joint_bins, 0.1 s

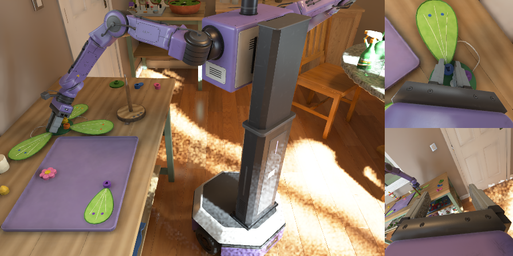R joints 53 135 78 134 44 -66 71, 303 -361 993, 72 69 -7, 64 -71 -29, 94. L joints 111 28 -24 70 125 29 93, 469 697 805, -1 61 -79, 100 2 0, 24. Torso joints 729. Base. Camera -678 894 1507, 62 -52 -58, -65 -76 -1

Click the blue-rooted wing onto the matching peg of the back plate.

128 128 128 128 128 128 128 255 128 128 128 128 128 128 128 107 128 128 128 128
